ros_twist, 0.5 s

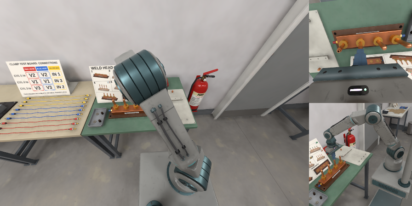R 498 266 162, 1 0 -100, -2 100 0, 0. Base. Head -2 50. Camera -1 146 678, 65 -3 -76, -4 -100 0

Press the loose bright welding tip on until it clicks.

twist: {linear: {x: 0.001, y: -0.001, z: 0.004}, angular: {x: 0.00, y: 0.00, z: 0.00}}
gripper: {position: 0.000}
cmd_vel: {linear: {x: 0.000, y: 0.000}, angular: {z: 0.000}}
head: {pan: 0.00, tilt: 0.00}
